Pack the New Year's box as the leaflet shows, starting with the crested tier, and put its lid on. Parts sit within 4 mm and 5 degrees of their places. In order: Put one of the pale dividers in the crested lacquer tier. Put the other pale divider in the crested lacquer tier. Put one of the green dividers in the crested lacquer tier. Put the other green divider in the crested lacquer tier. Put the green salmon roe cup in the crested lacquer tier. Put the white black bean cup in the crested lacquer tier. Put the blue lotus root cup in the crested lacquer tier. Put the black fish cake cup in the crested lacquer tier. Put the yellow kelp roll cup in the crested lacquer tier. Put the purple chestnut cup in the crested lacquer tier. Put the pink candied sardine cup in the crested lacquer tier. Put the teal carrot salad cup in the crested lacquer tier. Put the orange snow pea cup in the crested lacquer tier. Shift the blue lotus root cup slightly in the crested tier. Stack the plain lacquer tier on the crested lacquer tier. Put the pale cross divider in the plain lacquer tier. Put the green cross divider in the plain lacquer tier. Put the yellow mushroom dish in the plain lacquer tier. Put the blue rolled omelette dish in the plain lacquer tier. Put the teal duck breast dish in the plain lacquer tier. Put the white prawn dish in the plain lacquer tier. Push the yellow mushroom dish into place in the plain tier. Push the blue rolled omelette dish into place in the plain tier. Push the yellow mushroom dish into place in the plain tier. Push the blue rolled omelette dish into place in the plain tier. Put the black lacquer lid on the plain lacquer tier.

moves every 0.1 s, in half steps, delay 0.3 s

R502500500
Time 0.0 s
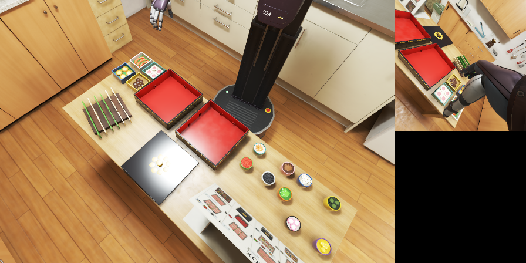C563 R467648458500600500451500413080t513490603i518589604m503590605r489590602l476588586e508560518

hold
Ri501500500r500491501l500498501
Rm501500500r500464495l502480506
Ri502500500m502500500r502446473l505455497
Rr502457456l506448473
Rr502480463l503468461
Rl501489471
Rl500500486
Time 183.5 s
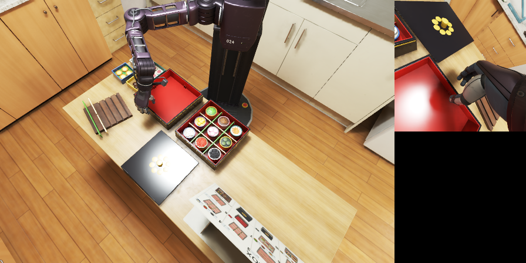C563 R451697380513596525454528415040t512507606i516574607m504546593r490548595l478555590e437646455

Rt500496499m500500493r500500490l500499483
Rr500500496
Rl500501498
Rr501500499l501500499
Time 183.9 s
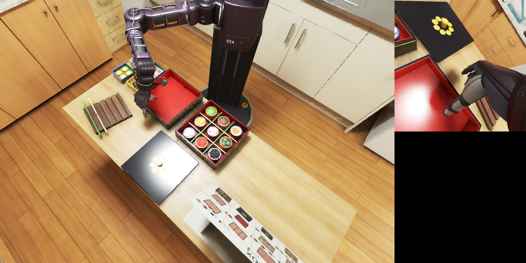C563 R451697380513596525454528415060t513490603i513589604m505537563r491534558l482532553e437646455

R508498498498498500500t500509501i500489502
R524494489496492503500t500512501r500500499
R546492474493484504500t500508501
R570488461489476504500t500505500i500497500
R586486452485472505500t500507501i500492501r500500499l500500499
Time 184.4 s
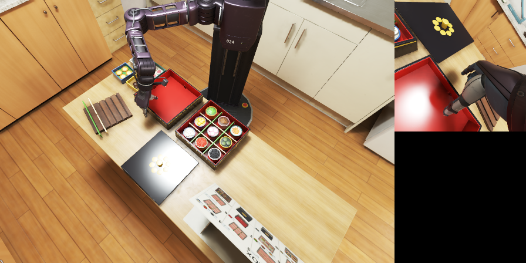C563 R452697379512596524456526414049t513497604i513581605m505537562r492533556l482532550e437646454

R595482448483468506500t500502500i500499500l500501500
R599482445483466506500e523494442
R599486445482466504500
R593490448484468501500
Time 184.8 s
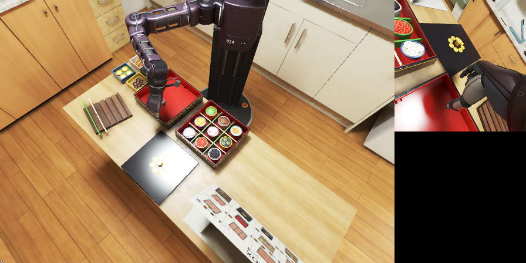C563 R468694370505599516473516405039t513504605i513574606m505537562r492533555l482533550e441646445

R584502454484470501500
R572512461486474501500
R550524473490484500500
R528526486494492499500
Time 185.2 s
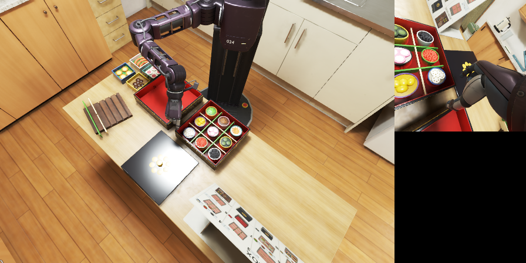C563 R488693359500600505496505400042t513502605i513577606m505537562r492533555l482533550e447647434

R509516496
R502504502
hold
hold
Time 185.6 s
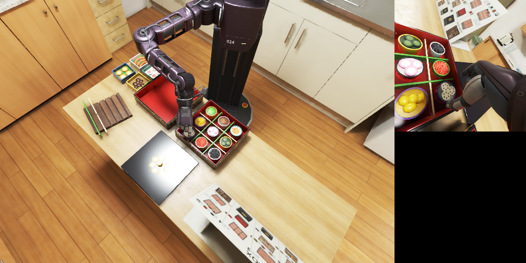C563 R494697354500600500504500400042t513502605i513577606m505537562r492533555l482533550e450650430

R502512500
R502526500
R502536502
R502540502
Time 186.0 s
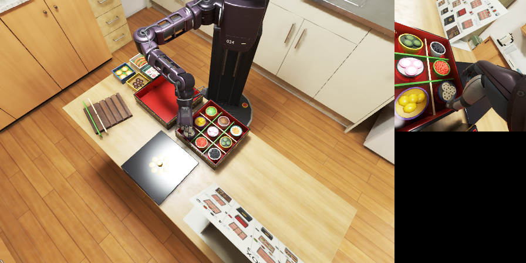C563 R494698354500600500504500400042t513502605i513577606m505537562r492533555l482533550e450650430

R502536502500498500500e504510497
R502530502
R502516502
hold
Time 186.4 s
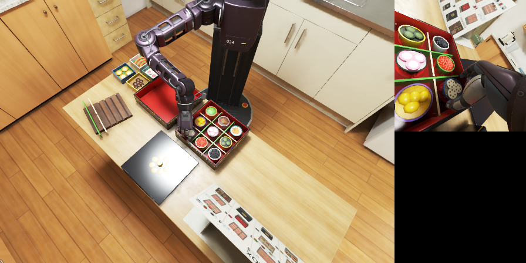C563 R494706354500600500504500400042t513502605i513577606m505537562r492533555l482533550e450654430

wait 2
Rt500504500i500496500
hold
Ri500496500
Rt500503500i500496500
Rt500503500i500496500
Rt500503500i500496500
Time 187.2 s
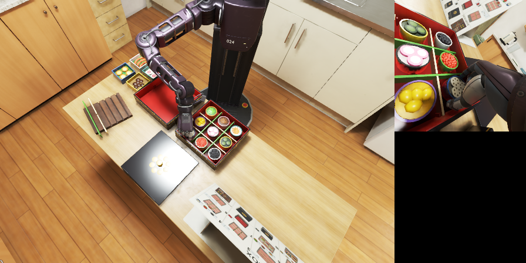C563 R494708354500600500505500400036t513506605i513572606m505537562r492533555l482533550e450654430

Rt500499500i500501500
Rt500503500i500496500
Rt500508500i500491500m500500498r500501498l500500498
Rt500512499i500487499m500500497r500500497
R502496502i501489499
R501490504t501513499i501488499m500500497r500500498l501500498
R501492504r500500498
R501502506m500500497r500500498l501500498
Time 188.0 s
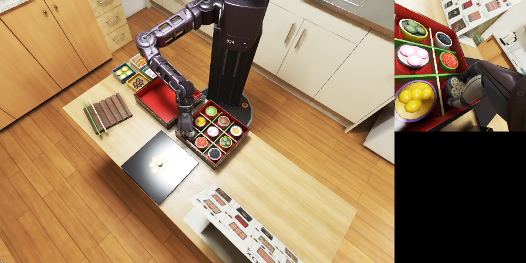C563 R494708354500600500505500400032t513508605i513569606m505537560r492534553l482533548e450654430

R501508504r500500498l500500498
hold
R502500502m500500498r500500498l500500498
hold
